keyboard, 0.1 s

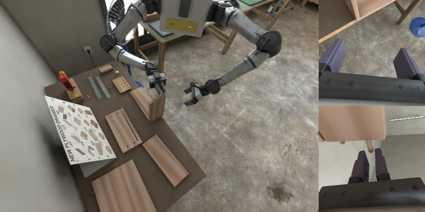R 42 634 495, 33 0 -95, 95 0 33, 15. L 214 765 551, -75 67 1, 9 9 99, 94. Base. Camera 1700, 4 85 53, 100 -5 0

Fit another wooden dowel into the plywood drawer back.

R> d1 r1 s2 x15
